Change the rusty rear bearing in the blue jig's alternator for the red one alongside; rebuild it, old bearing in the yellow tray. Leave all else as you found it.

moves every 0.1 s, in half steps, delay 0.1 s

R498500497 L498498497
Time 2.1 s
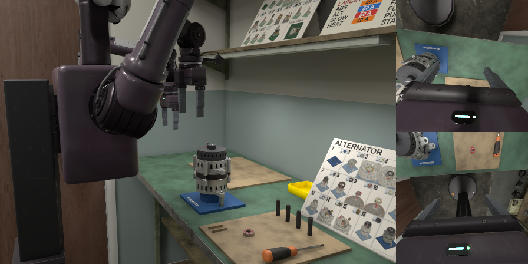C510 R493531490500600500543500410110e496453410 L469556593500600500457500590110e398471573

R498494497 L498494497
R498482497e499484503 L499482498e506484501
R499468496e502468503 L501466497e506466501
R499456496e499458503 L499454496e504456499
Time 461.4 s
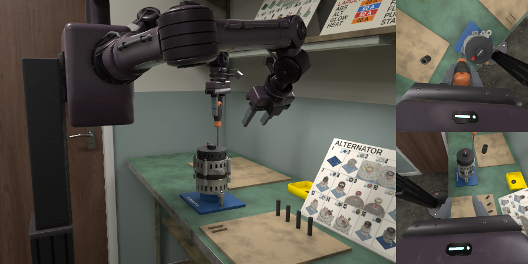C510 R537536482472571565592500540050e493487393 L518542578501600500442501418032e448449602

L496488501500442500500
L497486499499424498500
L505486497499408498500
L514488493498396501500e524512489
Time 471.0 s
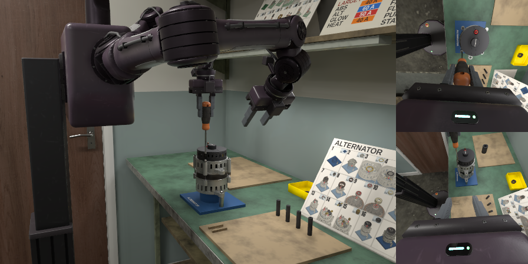C510 R537536482472571565592500540050e493487393 L505540546500600500589500545032e453450597

hold
hold
L496498501500500500500
hold
hold
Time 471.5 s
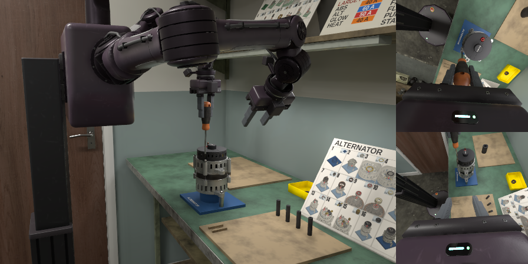C510 R537536482472571565592500540050e493487393 L505540546500600500573500568032e453451597

L497504499
L497510499
L497514499
L497512499499506498500
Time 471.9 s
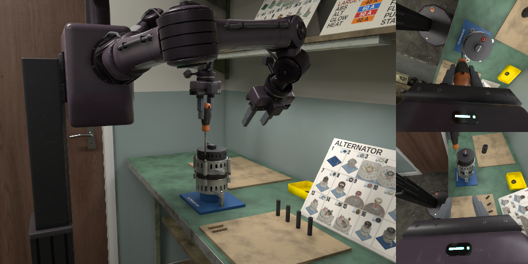C510 R537536482472571565592500540050e493487393 L505541545500600500573500568032e454451597

L496508501499548498500e499490491
L494506502500592500500e494480485
L494506502500610500500
L495506503500614500500e495480482
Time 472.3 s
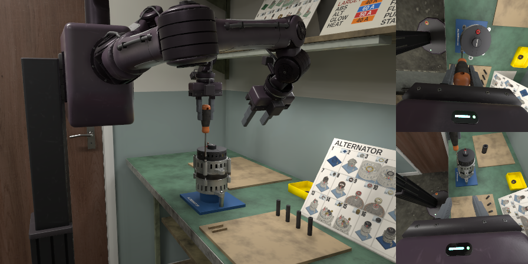C510 R537536482472571565592500540050e493487393 L505542545501600500596499529032e453449596

L497506502501616502500
L497506502502616499500
L497506502502616499500e493478478
L498506504500616500500
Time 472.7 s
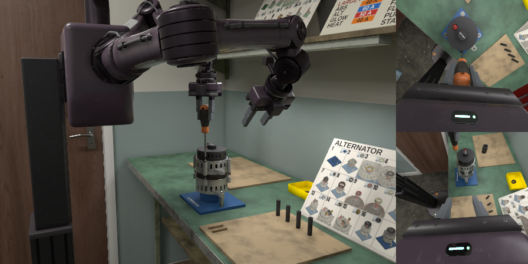C510 R537536482472571565592500540050e493486393 L505542545500600500590500455032e451444593

L498506504500616500500e492478474
L497506502501614497500
L497506502501614497500
L498506501500616500500e494478470
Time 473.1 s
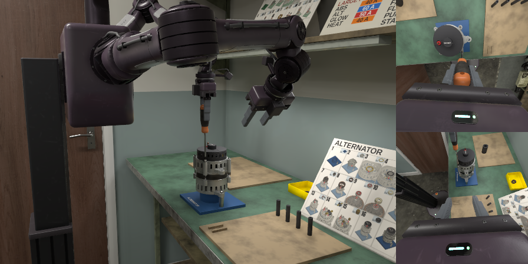C510 R537536482472571565592500540050e493487393 L505542546500600500514500401032e448439588

L498506501500616500500
L497506499499616498500
L496506501499616498500e500494486
L496506501499616498500e504504499
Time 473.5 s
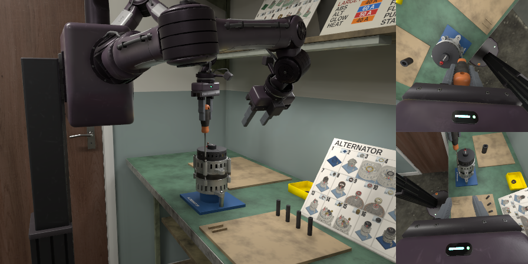C510 R537536482472571565592500540050e493486393 L505542546500600500433500426032e446434582

L497506502500616500500e507508503
L497506502500616500500e507506500
L497506502500616500500e507504500
L496506501500616500500e506502498
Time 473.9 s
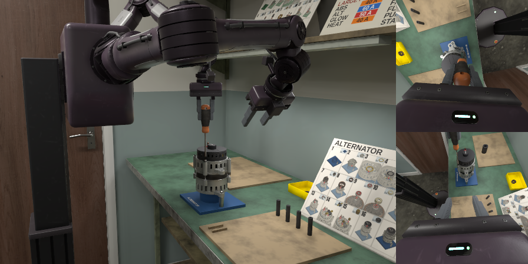C510 R537536482472571565592500540050e493486393 L505542546500600500400500503032e446434581

L496506501500614500500e506504498
L496506501500608500500
L496506501498568501500
hold
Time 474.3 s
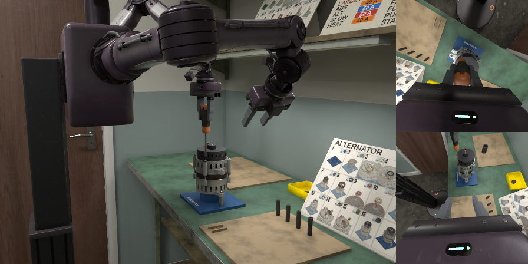C510 R537536482472571565592500540050e493486393 L505542546501600500432500573032e445433580

L496506501500504500500
hold
L496504501
L496496501498496501500
L496488501498488501500
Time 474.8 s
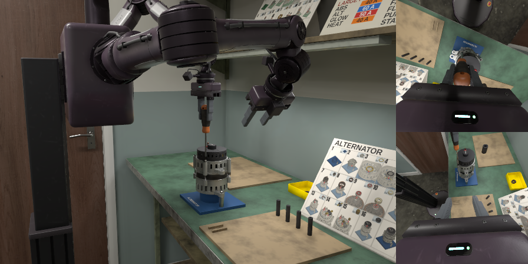C510 R537536482472571565592500540050e493486393 L505542546501600500435500576032e445433580

L496484501500474500500
L496486501499458498500
L496492501499432498500
L497496502500406500500
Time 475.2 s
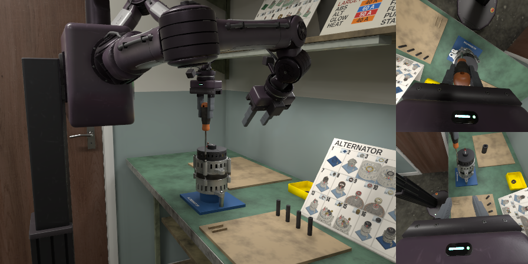C510 R537536482472571565592500540050e493487393 L505540545500600500422500562032e444433582

L498498501500394500500
L498500501500392500500
L497500502500392500500e515522519
L496498501500392500500
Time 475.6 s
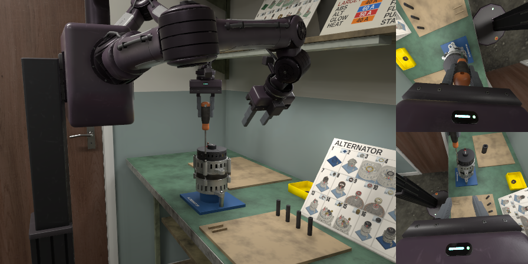C510 R537536482472571565592500540050e493486393 L505540546500600500400500491032e447438587

L496498501499392498500
L496498501499392498500
L496500501500390500500e516520513
L497500502500390500500
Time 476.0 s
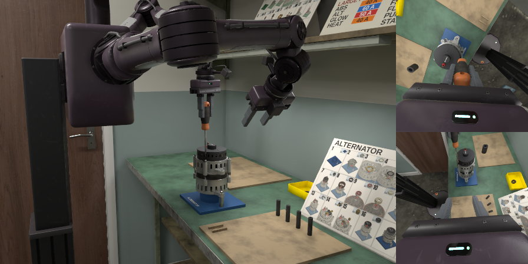C510 R537536482472571565592500540050e493487393 L505540546501600500431500427032e449443592

L497498502500392500500
L497498499500392500500
L497498499500392500500e513522508
L496500501500390500500
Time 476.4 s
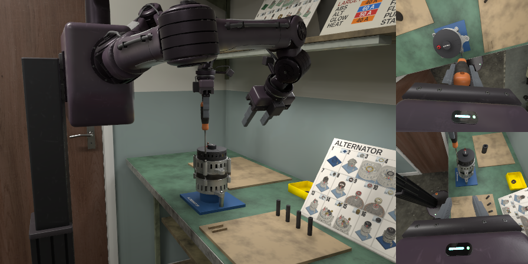C510 R537536482472571565592500540050e493486393 L505540546500600500517500402032e452448596

L496500501500390500500e509516506
L496498501500392500500e503500498
L496498501500392500500e502498496
L496498501500392500500e499496496
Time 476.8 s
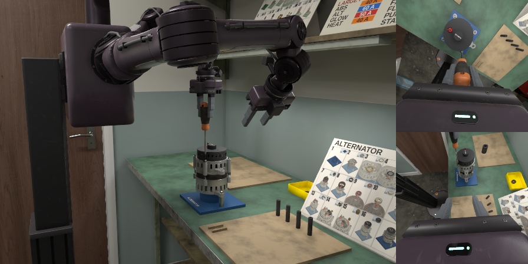C510 R537536482472571565592500540050e493487393 L505540546500600500585500447032e453450597

L496498501499392498500
L497498502499392498500e502498496
L497500502500390500500e504498495
L496498501500398500500e505502497
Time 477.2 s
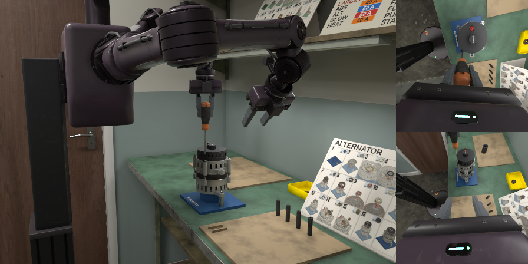C510 R537536482472571565592500540050e493487393 L505540546501600500597499526032e453450597

L497498499498438501500
L498498501498478501500
L497500502500496500500
hold
